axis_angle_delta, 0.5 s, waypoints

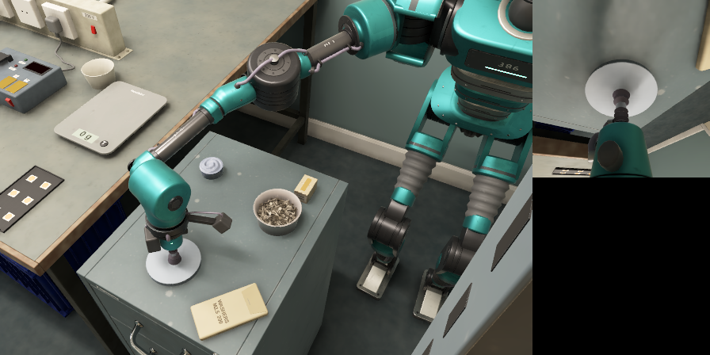R 606 -410 11, 7 -3 -100, 70 71 3, 0. Camera 893 -50 700, -58 -33 -74, -48 88 -1

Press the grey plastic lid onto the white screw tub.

position: -2.7 1.8 5.5
